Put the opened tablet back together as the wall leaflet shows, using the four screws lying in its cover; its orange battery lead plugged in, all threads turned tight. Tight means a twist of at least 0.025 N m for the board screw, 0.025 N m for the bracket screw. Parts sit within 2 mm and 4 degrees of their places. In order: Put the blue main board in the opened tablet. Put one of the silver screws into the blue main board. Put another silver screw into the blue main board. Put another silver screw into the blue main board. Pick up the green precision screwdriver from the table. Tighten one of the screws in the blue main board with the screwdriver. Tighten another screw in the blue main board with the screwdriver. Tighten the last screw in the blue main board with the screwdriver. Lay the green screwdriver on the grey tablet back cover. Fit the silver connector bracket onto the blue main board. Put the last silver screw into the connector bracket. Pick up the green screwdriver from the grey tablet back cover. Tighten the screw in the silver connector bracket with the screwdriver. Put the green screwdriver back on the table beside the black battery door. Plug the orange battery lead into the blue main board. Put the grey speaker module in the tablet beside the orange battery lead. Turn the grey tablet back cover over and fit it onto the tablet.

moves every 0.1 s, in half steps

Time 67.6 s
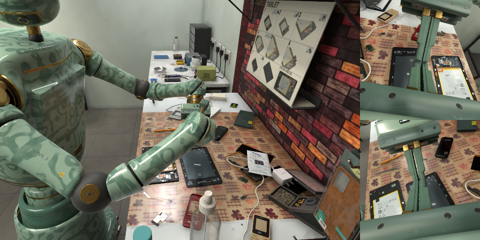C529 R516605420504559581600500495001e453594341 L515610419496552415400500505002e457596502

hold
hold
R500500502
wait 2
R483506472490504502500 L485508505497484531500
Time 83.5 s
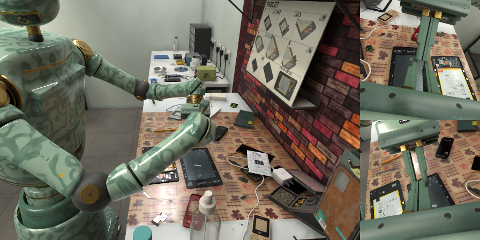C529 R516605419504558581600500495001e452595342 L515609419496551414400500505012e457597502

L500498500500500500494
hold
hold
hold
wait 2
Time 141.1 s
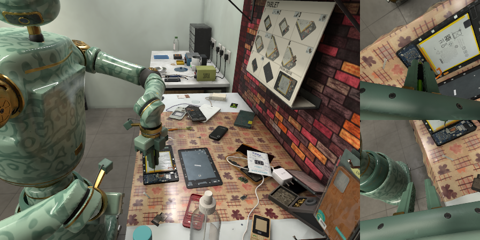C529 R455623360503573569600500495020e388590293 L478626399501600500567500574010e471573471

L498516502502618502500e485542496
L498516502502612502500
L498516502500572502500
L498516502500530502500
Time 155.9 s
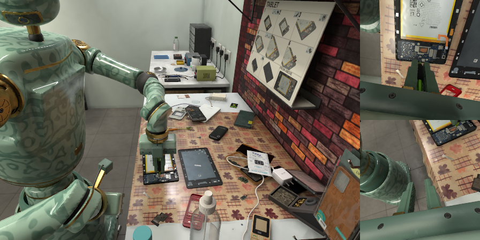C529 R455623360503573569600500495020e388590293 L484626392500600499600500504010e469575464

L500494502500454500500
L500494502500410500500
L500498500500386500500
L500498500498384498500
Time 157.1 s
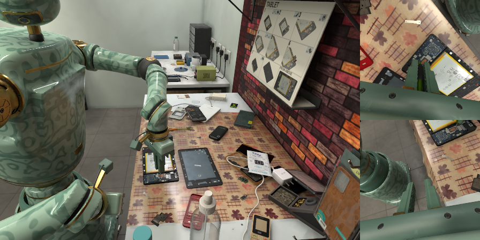C529 R455623360503573569600500495020e388590293 L484625393500600500433500575010e472560464

L500498500498382500500e501464494
L500498500498384498500
L498498500498384498500
L498498500498382500500
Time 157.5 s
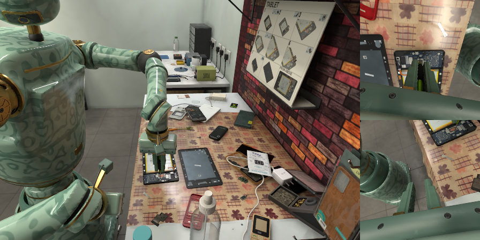C529 R455623360503573569600500495020e388590293 L484625393501600500400501498010e473553463

L498498500498382500500
L500498500498382500500
L498498500498382500500
L498498500498382500500e493460485
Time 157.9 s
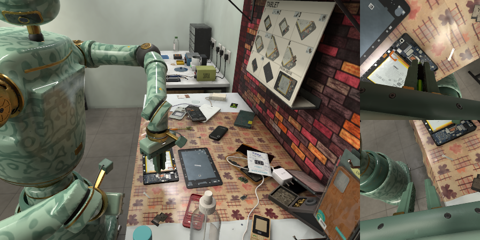C529 R455623360503573569600500495020e388590293 L484625393500600500436500423010e472546461

L498500500500384500500
L500498500500384500500
L500498500498382498500
L500498502498390498500e495482497
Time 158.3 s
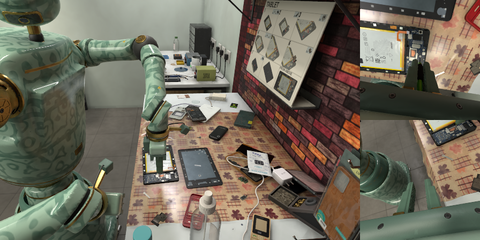C529 R455623360503573569600500495020e388590293 L484625393500600500516500401010e470539457

L498500500498430500500
L500500500500474500500
hold
L498498500
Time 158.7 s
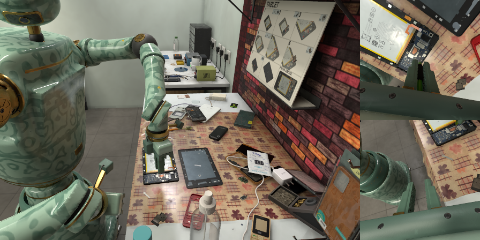C529 R455623360503573569600500495020e388590293 L484626393500600500546500411010e470538457

hold
L498502500
L500506500
L500512500
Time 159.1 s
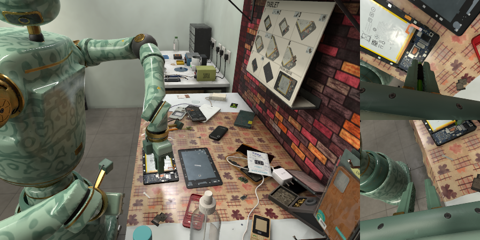C529 R455623360503573569600500495020e388590293 L484626393500600500546500411010e470538456

L498514502500508500500
L498512502500548500500
L498512502502590502500
L498512502502612502500
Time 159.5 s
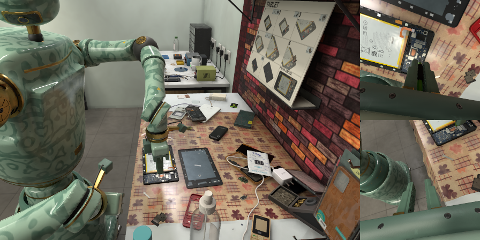C529 R455623360503573569600500495020e388590293 L484626392501600500514500401010e471542458

L498512502502616502500
L498512502502618502500
L500512502502620502500
L500512502502618502500
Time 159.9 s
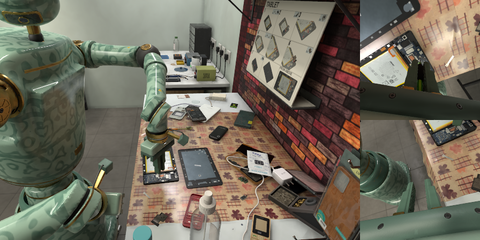C529 R455623360503573569600500495020e388590293 L484626392500600500436500423010e472549461

L498512502502618502500
L499514504502618502500
L499514504502618502500e501532506
L501514504502618500500
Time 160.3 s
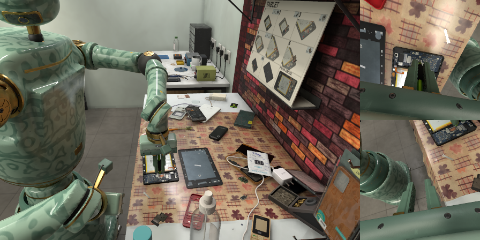C529 R455623360503573569600500495020e388590293 L484626392500600499400500497010e473556463

L500514502502618500500
L500514502504620501500
L501514504504618501500
L501514504502618500500
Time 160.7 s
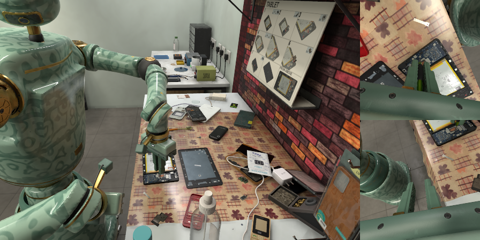C529 R455623360503573569600500495020e388590293 L484626392500600500432500573010e472561463

L499514504500618500500
L499514504502620502500
L500514502502620502500
L500514502502620502500
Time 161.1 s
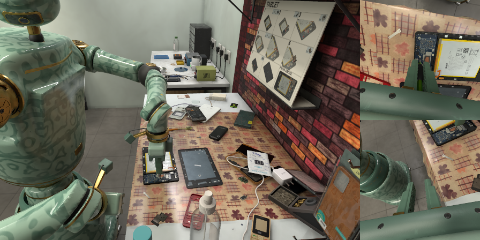C529 R455623360503573569600500495020e388590293 L484626392500600500511500599010e472567464

L498514502502618502500
L498514502502618500500
L498514502502618502500
L499514504502618502500
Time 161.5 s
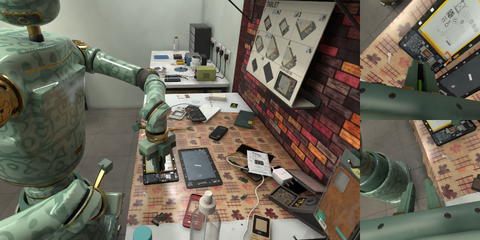C529 R455623360503573569600500495020e388590293 L484626392501600500581499558010e470572464

L499514504502612502500
L498514502502572502500
L498514502502528502500
hold
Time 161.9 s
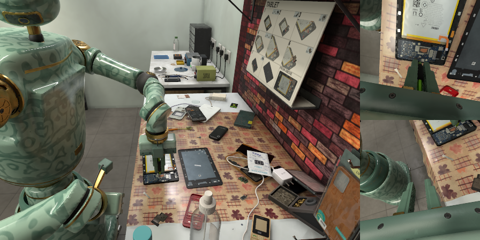C529 R455623360503573569600500495020e388590293 L484626392501600500600499509010e469575464

L498514502500502502500
hold
hold
L498504502
L498494502500492502500
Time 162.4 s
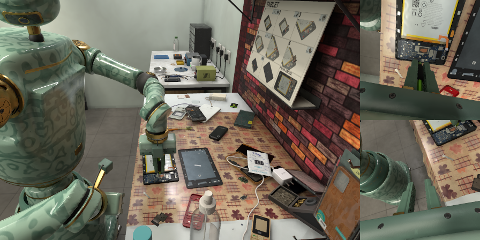C529 R455623360503573569600500495020e388590293 L484626392501600500600499509010e469575464

L498494502500456502500
L498494502500414500500
L500498500500392498500
L500498500498390498500
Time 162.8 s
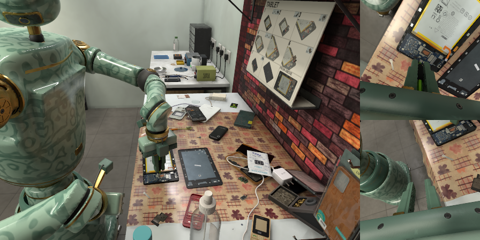C529 R455623360503573569600500495020e388590292 L484625393500600500582500557010e471571464

L500498500498390498500
L500498500498388500500
L500500500498388500500
L500500500500388500500
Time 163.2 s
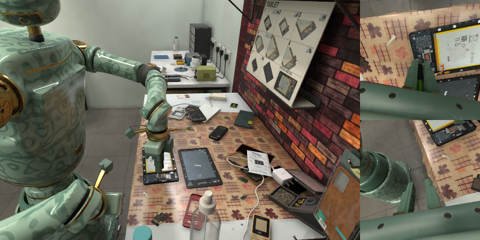C529 R455623360503573569600500495020e388590292 L484625392500600500515500599010e472566464

L498500500500388500500
L498498500498388498500
L500498500498388498500e504466497
L500498502498390500500
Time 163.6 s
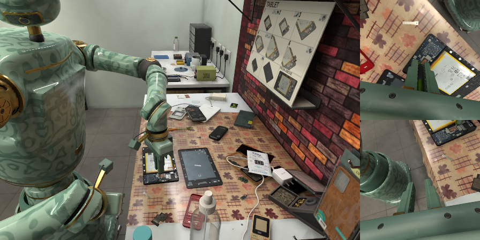C529 R455623360503573569600500495020e388590293 L484625393501600500439500579010e473560464

L500498500498390500500
L500498500500390500500
L500498500500388500500
L498498500498390500500
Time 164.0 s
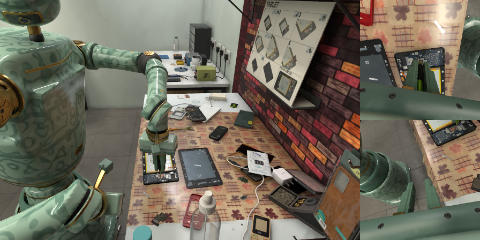C529 R455623360503573569600500495020e388590293 L484625393500600500401500510010e473554463

L498498500498388500500
L500500500498388500500
L500500500500388500500
L498498500500390498500e494462487
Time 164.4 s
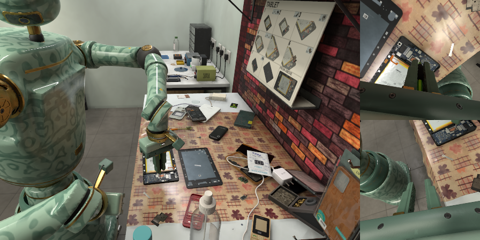C529 R455623360503573569600500495020e388590293 L484626393500600500424500435010e472548461

L498498500498388498500
L498498500498396500500
L500498500498434500500
L500498500500474500500
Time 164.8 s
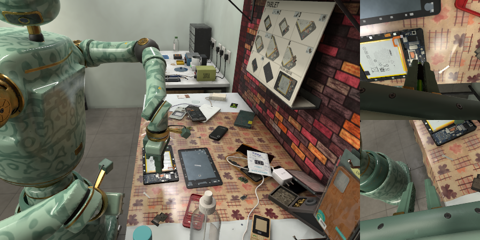C529 R455623360503573569600500495020e388590293 L484625393500600500482500402010e471542459

hold
L498500500500500500500
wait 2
L498500500
L498502498
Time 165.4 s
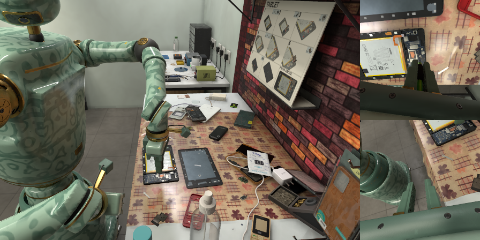C529 R455623360503573569600500495020e388590293 L484626393500600500484500401010e471542459

L500504498
L502506500
hold
hold
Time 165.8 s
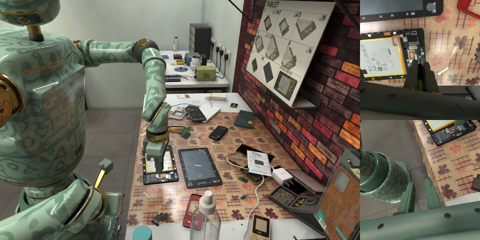C529 R455623360503573569600500495020e388590293 L484626392500600500484500401010e471543458

hold
hold
L500508502
L500512502500508500500
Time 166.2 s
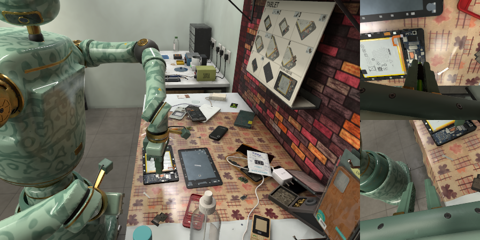C529 R455623360503573569600500495020e388590293 L484626392500600500484500401010e471543458

L500512502500546500500
L500512502502588500500
L500514502502610500500
L500514502502614500500e504534510
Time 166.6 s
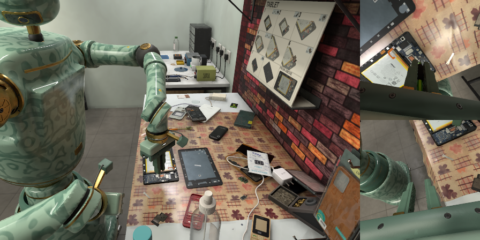C529 R455623360503573569600500495020e388590293 L484626392500600500430500429010e472548460

L500514502502616502500
L500514502502616502500
L500514502502614500500
L501514504502616500500
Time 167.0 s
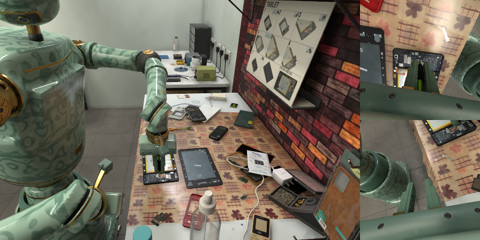C529 R455623360503573569600500495020e388590293 L484626392500600500400500504010e472553462

L501514504502616500500
L500514502502616502500
L500514502502614502500
L500514502502616500500
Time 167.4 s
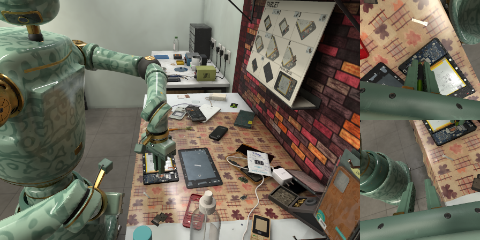C529 R455623360503573569600500495020e388590293 L484626392500600500435500576010e472560463

L500514502500616500500
L500514502500614502500e497528505
L500514502502614502500
L500514502502616500500
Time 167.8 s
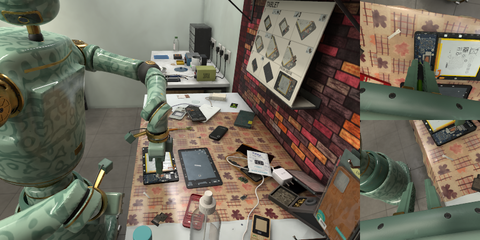C529 R455623360503573569600500495020e388590293 L484626392500600500512500599010e472564464

L498514502502616500500
L498514502500616502500
L498514502502616502500
L498514502502616502500
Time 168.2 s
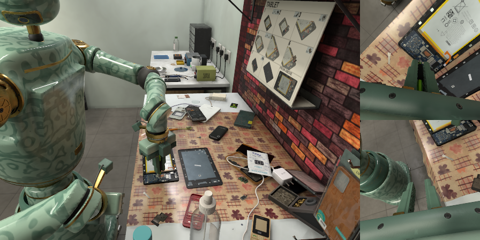C529 R455623360503573569600500495020e388590293 L484626392501600500581499558010e471569464

L498514502502618502500
L498514502503608504500
L498514502502570502500
hold
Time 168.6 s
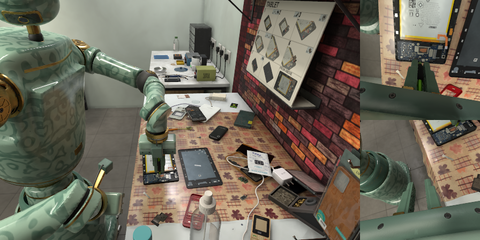C529 R455623360503573569600500495020e388590293 L484626392501600500600499501010e470573464

L498514502500506502500
hold
hold
L498504502
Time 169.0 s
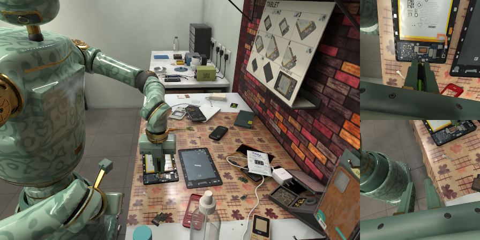C529 R455623360503573569600500495020e388590293 L484626392501600500600499500010e470574464

L498496502500494502500
L498494500500462500500
L500494500500430500500
L498496500500414500500
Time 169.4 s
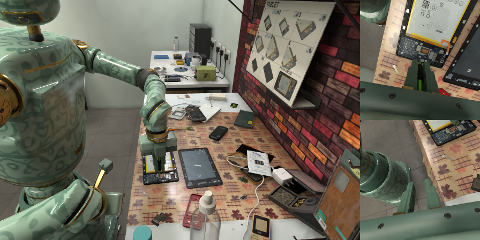C529 R455623360503573569600500495020e388590293 L484625393500600500594500533010e470572464

L500498500500410500500
L500498500498410498500
L500500500498408498500
L500500500500408500500
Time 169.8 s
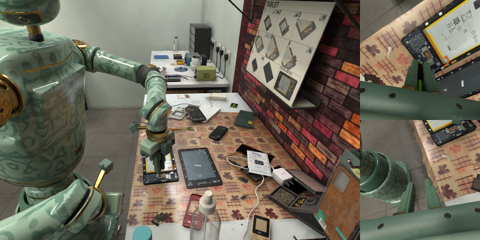C529 R455623360503573569600500495020e388590293 L484626393500600500554500584010e471568464

L500500500500414500500
L500498500500446500500
L498498500500480500500
hold
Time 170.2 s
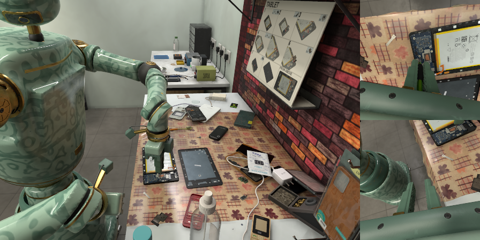C529 R455623360503573569600500495020e388590293 L484625392500600500524500597010e472565464

hold
L498504500
L498508498
L498512500
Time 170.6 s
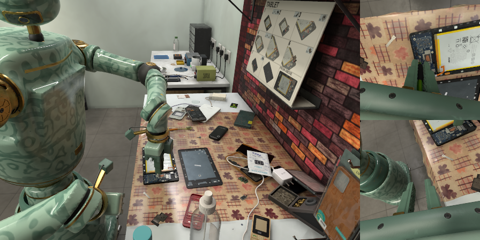C529 R455623360503573569600500495020e388590293 L484626392500600500525500597010e472565464

L498516500500506500500
L498518502500542500500
L498518502500580502500
L498518502502600502500
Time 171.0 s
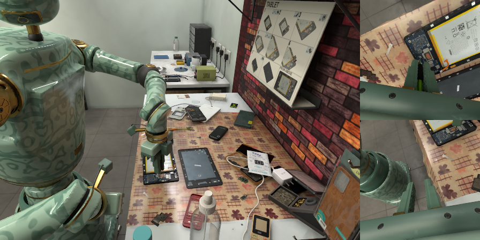C529 R455623360503573569600500495020e388590293 L484626392501600500558500581010e471567464

L498518502502604502500
L498518502502604502500
L498518502502604502500
L498518502502606502500
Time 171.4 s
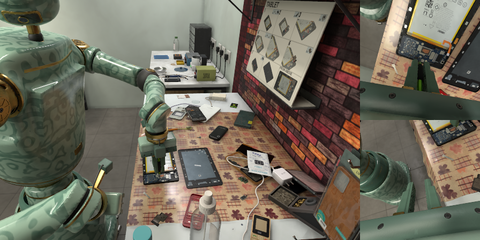C529 R455623360503573569600500495020e388590293 L483626392501600500598499520010e470572464

L499518504503600504500
L499518504503564504500
hold
hold
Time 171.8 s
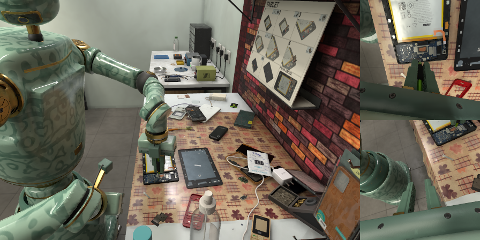C529 R455623360503573569600500495020e388590293 L483626392500600500599499483010e469574464

hold
L498506502
L498496502500494500500
L498494502500458500500
L500494500500416500500
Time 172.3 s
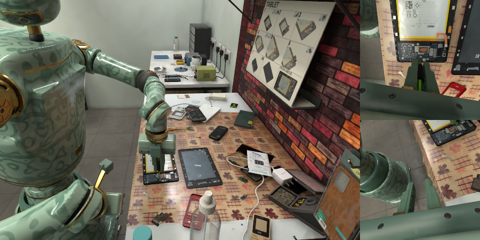C529 R455623360503573569600500495020e388590293 L483626392500600500600500503010e470573464

L500496500500394500500
L500498500498390498500
L500498500498390498500
L500498500498390500500
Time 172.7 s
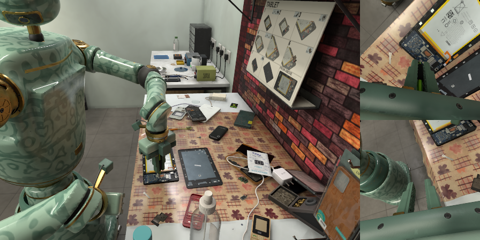C529 R455623360503573569600500495020e388590293 L484625392500600500567500574010e471568464

L500498500500390500500e506468499
L500500500500390498500
L500500500500390498500
L498498500498398500500
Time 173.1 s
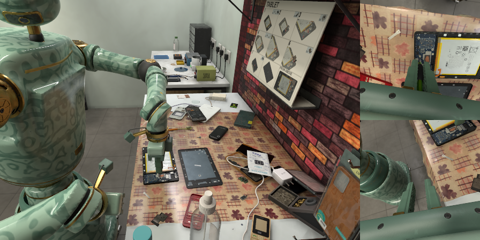C529 R455623360503573569600500495020e388590293 L484625392500600500495500600010e472562464

L498500500498434500500
L498506500
L500512502500496500500
L500514502500508500500
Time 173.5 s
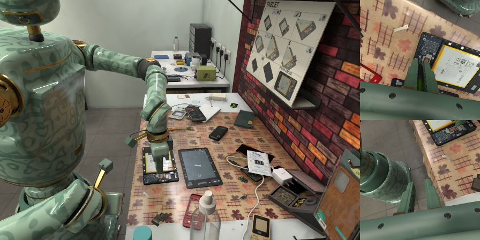C529 R455623360503573569600500495020e388590293 L483626392500600500475500597010e472561464

L501514504500544500500
L501514504502586500500
L500514502502608502500
L498514502502612502500
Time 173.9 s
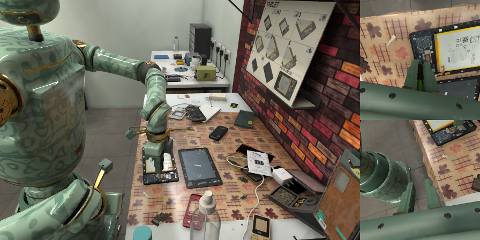C529 R455623360503573569600500495020e388590293 L484626392500600500534500594010e472565464

L498514502502612502500
L498514502502612502500
L498514502502612502500
L498514502502612502500
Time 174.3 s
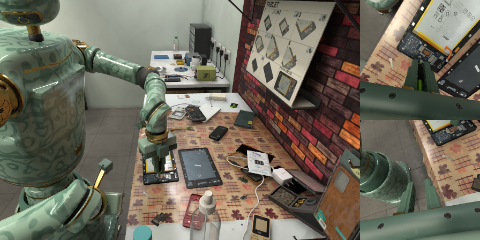C529 R455623360503573569600500495020e388590293 L484626392501600500591499542010e471570464

L498514502502614502500
L498514502502606502500
L498514502500568502500
L500514502500528502500
